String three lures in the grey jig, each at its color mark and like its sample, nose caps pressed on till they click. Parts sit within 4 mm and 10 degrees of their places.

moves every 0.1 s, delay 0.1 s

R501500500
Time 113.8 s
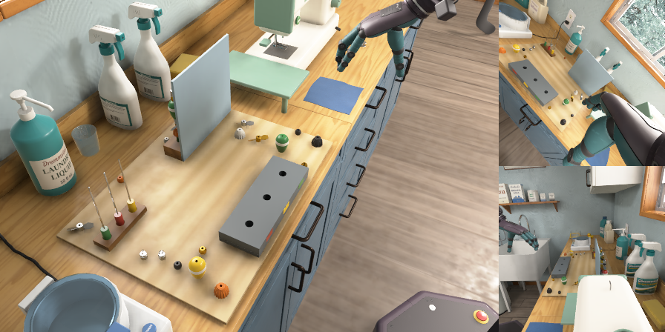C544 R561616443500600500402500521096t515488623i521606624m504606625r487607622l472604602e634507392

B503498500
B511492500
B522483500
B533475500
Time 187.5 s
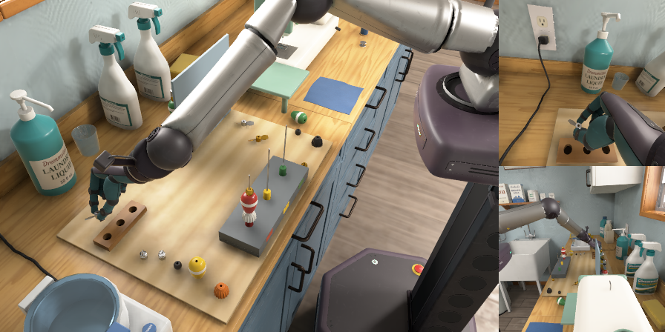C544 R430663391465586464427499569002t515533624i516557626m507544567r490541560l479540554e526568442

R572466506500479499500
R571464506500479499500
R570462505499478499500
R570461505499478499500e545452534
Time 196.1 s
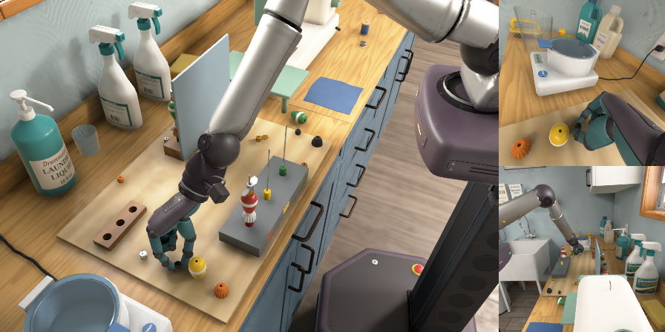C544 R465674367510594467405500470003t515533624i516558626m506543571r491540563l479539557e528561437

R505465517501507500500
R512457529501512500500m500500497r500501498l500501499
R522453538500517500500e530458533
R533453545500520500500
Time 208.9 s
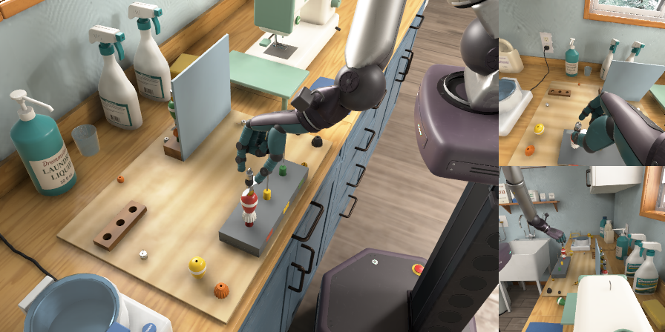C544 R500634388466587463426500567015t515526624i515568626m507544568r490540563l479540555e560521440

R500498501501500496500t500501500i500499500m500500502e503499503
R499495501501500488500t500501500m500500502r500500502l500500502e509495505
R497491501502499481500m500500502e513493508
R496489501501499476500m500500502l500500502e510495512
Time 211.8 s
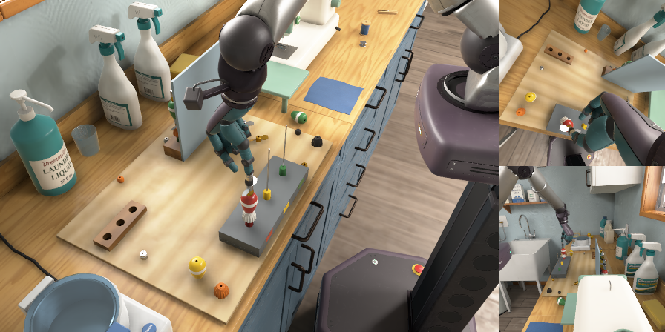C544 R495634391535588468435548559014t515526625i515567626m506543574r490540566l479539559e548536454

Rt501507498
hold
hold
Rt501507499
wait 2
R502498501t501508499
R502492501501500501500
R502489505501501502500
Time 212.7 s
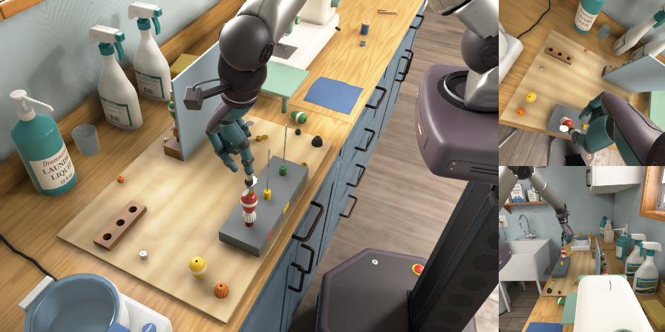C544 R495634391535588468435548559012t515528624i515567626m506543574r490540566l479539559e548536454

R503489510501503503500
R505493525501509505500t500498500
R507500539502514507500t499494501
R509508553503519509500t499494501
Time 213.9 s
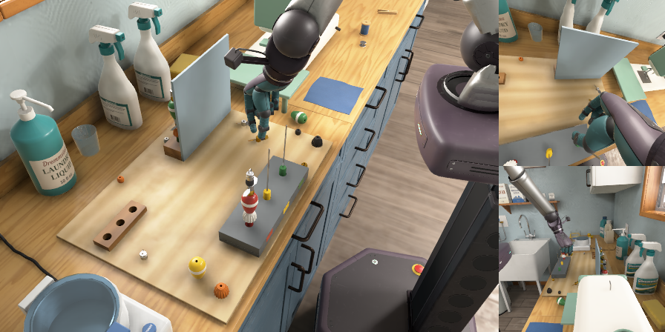C544 R506643429495595470466527590013t515527624i515567626m506543574r490540566l479539559e568521456

R550525545509523509500
R553525542509523509500
R556524538509523509500
R560523532510524508500
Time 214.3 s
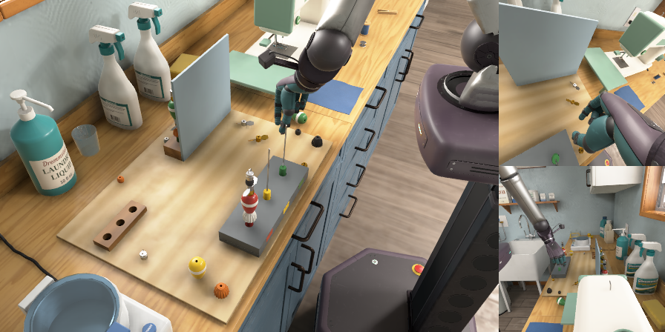C544 R521651443480596481486516598013t515527624i515567626m506543574r490540566l479539559e567521453

R563521526511524508500
R563521520511523507500
R559521515511521506500
R545522510508516505500
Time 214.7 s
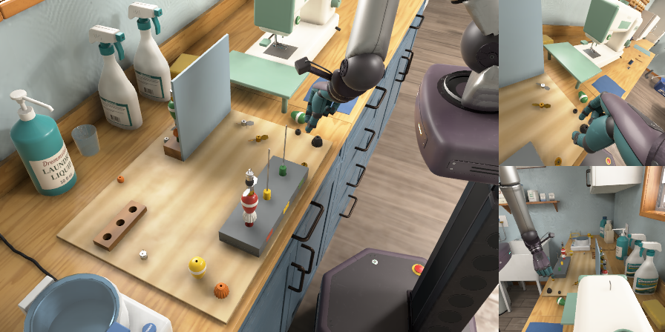C544 R541659452469595500512504599013t515527624i515567626m506543574r490540566l479539559e557528454

R528520506506511503500
R514515504
hold
hold
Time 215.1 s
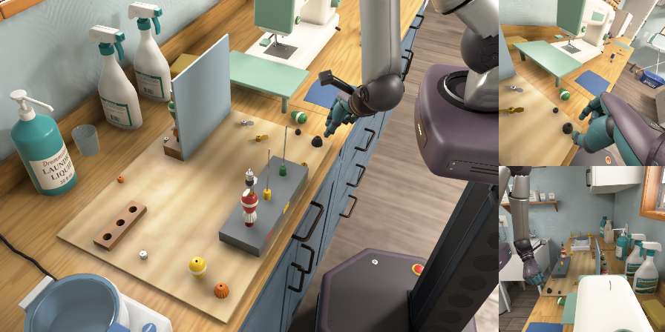C544 R547664454467594507521500598013t515527624i515567626m506543574r490540566l479539559e547537454

R502501500
hold
hold
hold
hold
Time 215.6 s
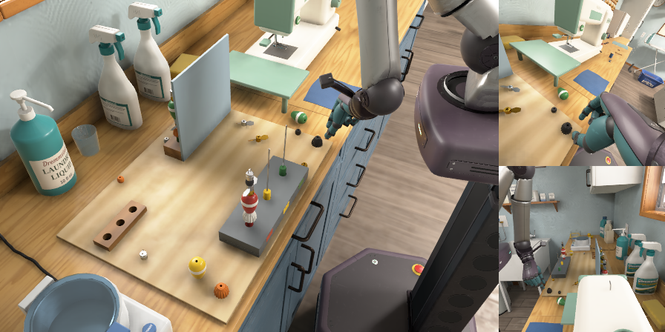C544 R547665454467594508522500598013t515527624i515567626m506543574r490540566l479539559e547537454

hold
hold
R501500500
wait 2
R498504501t500496500i500503500
R494509503e494511507
R490516504
R489521505
R489522504
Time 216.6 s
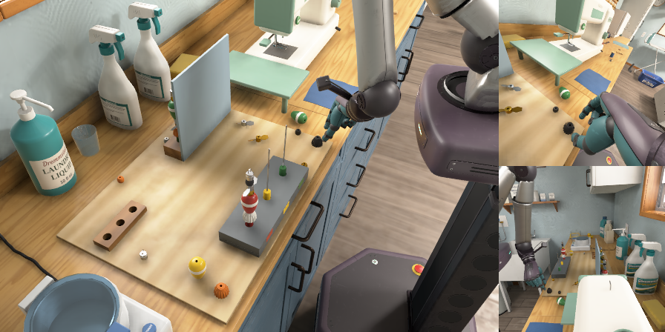C544 R545668455467594508522500598018t515524624i515570626m506544574r490540566l479539559e544542456

R492520503
R495514502
hold
R500503501
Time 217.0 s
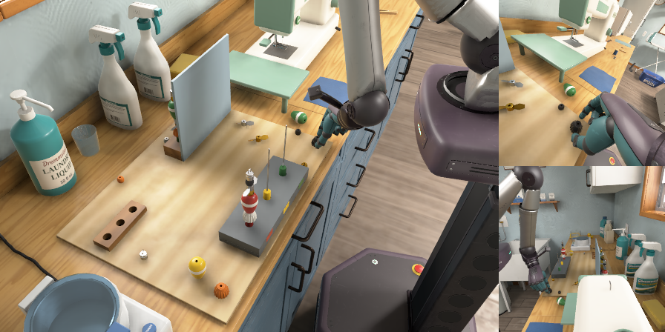C544 R543674456467594508522500598018t515523624i515570626m506544574r490540566l479539559e540547456

hold
hold
hold
Rt500505500i500494500
hold
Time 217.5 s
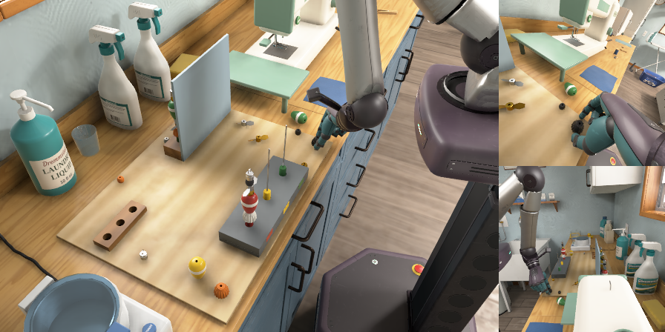C544 R543674456467594508522500598018t515524624i515570626m506544574r490540566l479539559e540548456

Rt500505500i500493500
Rt500504500i500493500
Rt500500499i500497499
Rt500504499i501494498m500500499r500500499l500500499
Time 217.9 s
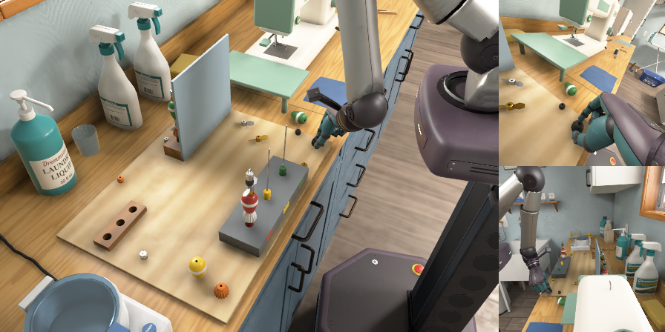C544 R543674456467594508522500598010t515528625i515563627m506544574r490540566l479539559e540548456

R501496499t501506499i501494498m500500497r500500497l500500498
R500489497500499501500t501507499l500500497
R497477491500497501500m500500497r500500497
R493465480500493501500m500500497r500500497l500500498
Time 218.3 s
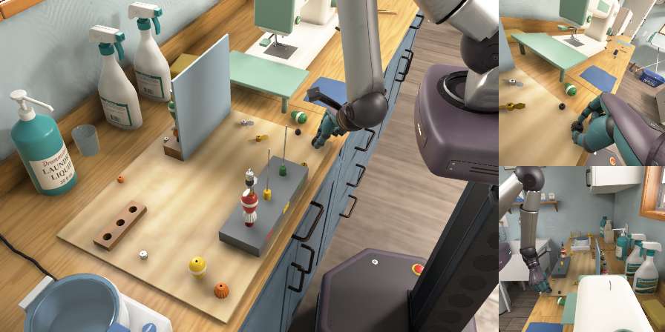C544 R542673455467594508521500598010t515528624i515562626m506544572r491540564l479539557e541545456

R488456468500490500500m500500497l500501498
R484451457500487500500
R481450450499485500500m500500497r499501498l500501499
R480450446499484500500e544455474
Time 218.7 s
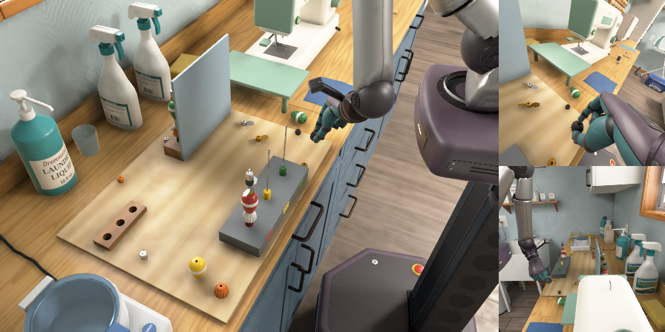C544 R539660446466594504511500599010t515528624i515562626m506544569r491540561l479540555e551530447

R481451444500483500500e543460477
R482452442500483500500
R481453442500482500500
R478454442499482500500
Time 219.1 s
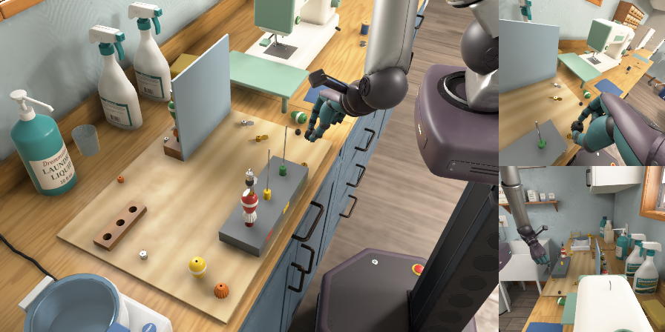C544 R532643426466594498492500600010t515528624i515562626m506544567r490541560l478540554e564519440

R472456448499482500500
R463459455499483500500
R461468466500486500500
R464480477500490500500
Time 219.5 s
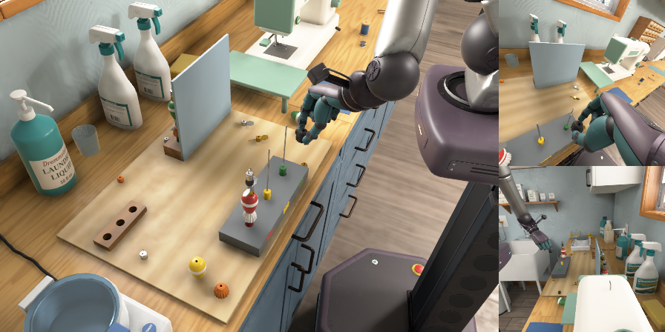C544 R523632412467594492476500597010t515528624i515562626m506544567r490541560l478540554e573514438

R474491487
R485497494
hold
hold
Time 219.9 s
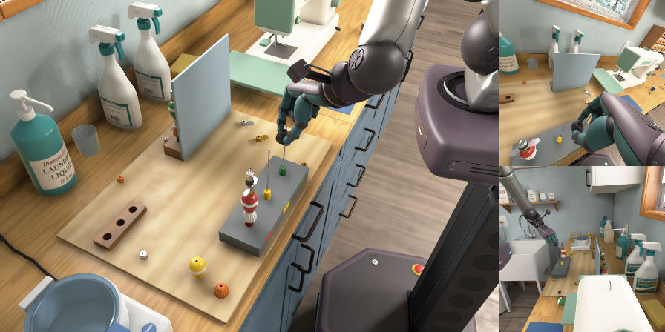C544 R515629407468594490470500595010t515528624i515562626m506544567r490541560l478540554e571515438

hold
hold
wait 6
R497500499
R491502497
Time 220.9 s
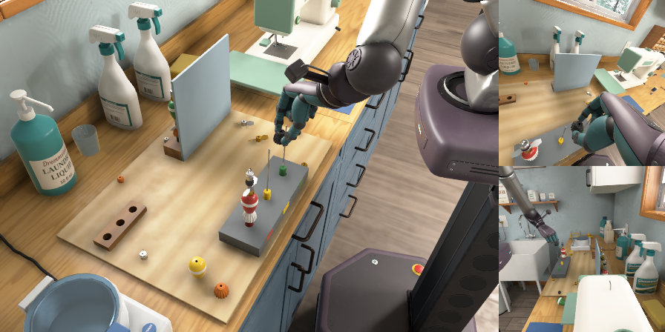C544 R515629407468594490470500595010t515528624i515562626m506544567r490541560l478540554e570515438

R487503494
R485504494
R489504495
R494505497
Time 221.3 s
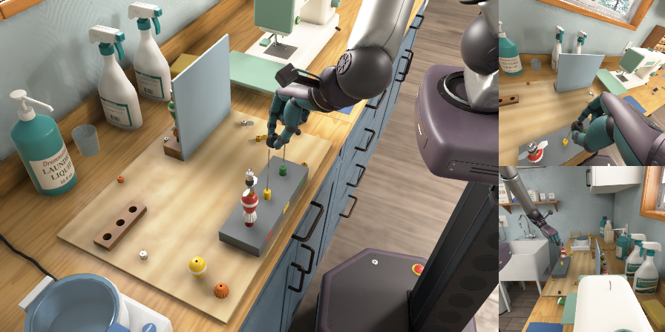C544 R510630405468594490470500595010t515528624i515562626m506544567r490541560l478540554e566518437

R499506499
R501508500
R501511501
R502515501
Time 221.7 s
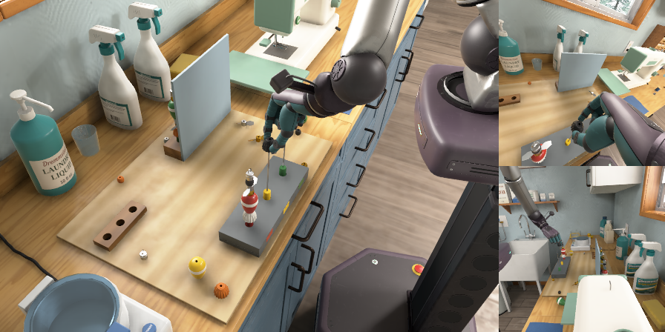C544 R510633405468594490470500595010t515528624i515562626m506544567r490541560l478540554e563519437

R501525501
R502535501e467524497
R501545501
R501550500
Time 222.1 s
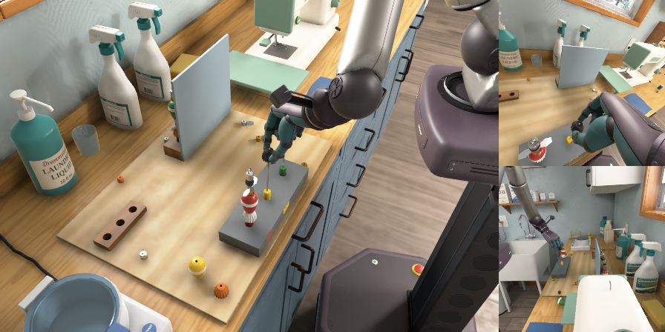C544 R510644405468594490470500595010t515528624i515562626m506544567r490541560l478540554e554525436

R501551501
R502549501
R502540501
R502530501
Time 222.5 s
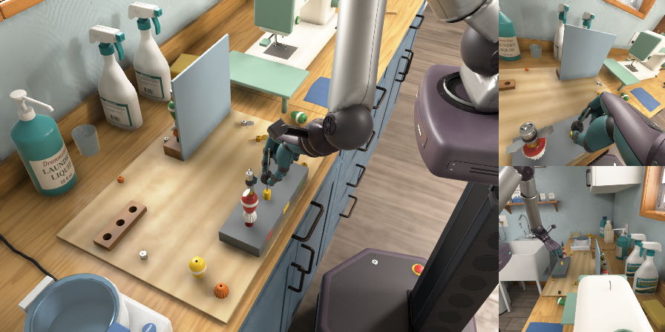C544 R509658405468594490470500595010t515528624i515562626m506544567r490541560l478540554e543536433

R502518501
hold
hold
hold
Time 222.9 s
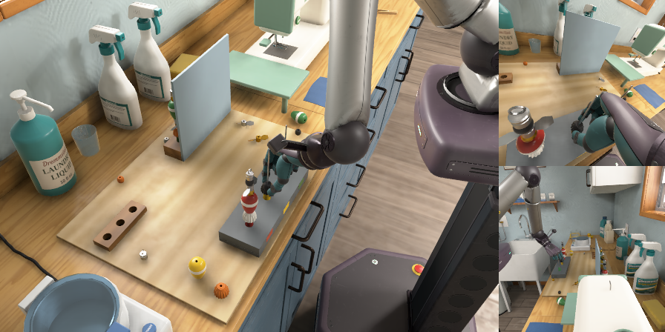C544 R510661405468594490470500595010t515528624i515562626m506544567r490541560l478540554e539540432

hold
Rt500505499i501496499r500501499l500500499
R502497501t500502500i500499500l500500499
R503492501t500499500i500501500r500499500l500500501
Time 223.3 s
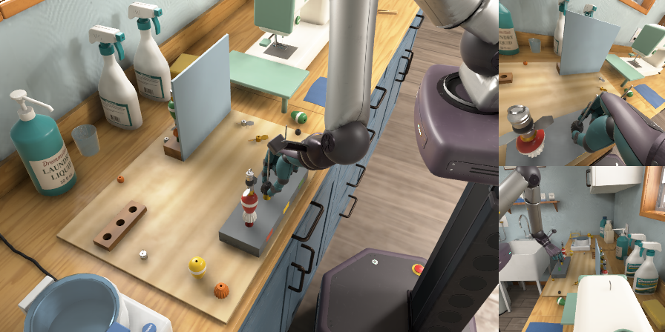C544 R510661405468594490470500595011t515527625i515563626m506544567r490542559l478540553e539540432

R505484501t500497500i499503500r500499501l500500501
R507469502500499501500t500495500i499505500
R510454502t500494500i500507500m500499503r500500502l500500502
R511440503499498502500t500498500m500498504r500501503
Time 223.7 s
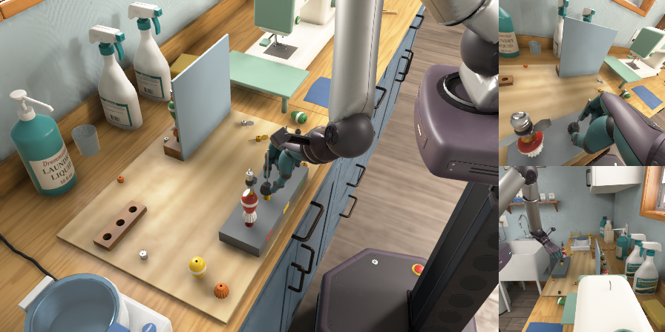C544 R511652405467594490469500595019t515522625i515569626m506543568r490540561l478540555e545534433

R511433503499498502500m500498504r500500504e561449516
R501432501499497503500m500499503r500500503l501500502
R488436499499497503500t500501500m500500502r500500502
R468447495499497503500i500499500m500501502r500500502
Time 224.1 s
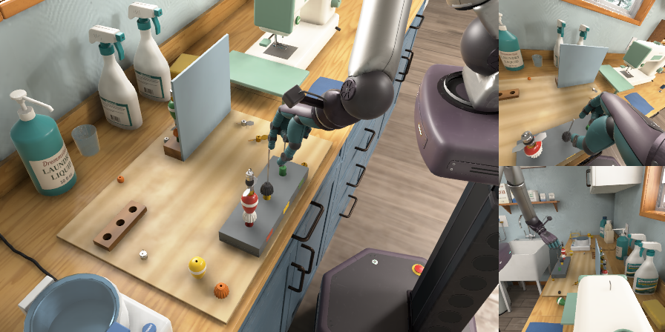C544 R512634406465593488467500594018t515523625i515571626m506542572r490541564l478540557e563519437

R451459493499497503500l500500501
R438473491499497503500
R431484490499496503500m500501501l500499501
R428493491499497503500m500501501
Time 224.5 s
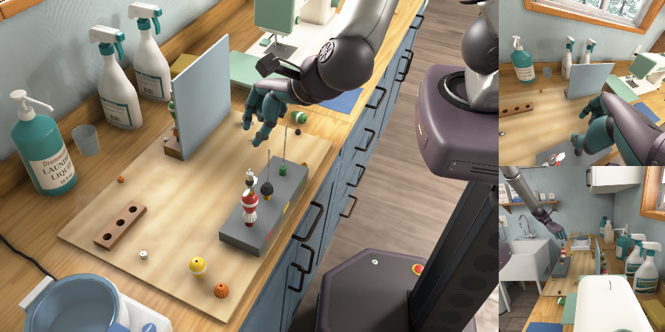C544 R495624403463592486464500593018t515523625i515570626m506543573r490541566l478540559e564519439

R427500493499497504500m500501501
R428508497499497504500l501500501
R429515503499497504500
R432523510499497504500
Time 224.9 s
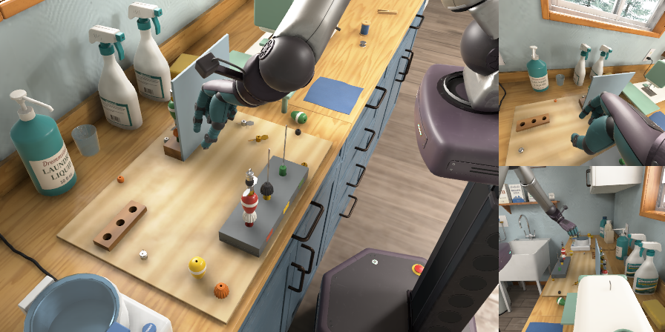C544 R473625401461591483461500592019t515523625i515570626m506544574r490541566l479539560e552527439

R436531517498497504500
R442538524498497504500
R449545530498497504500e468542513
R456549535499497503500
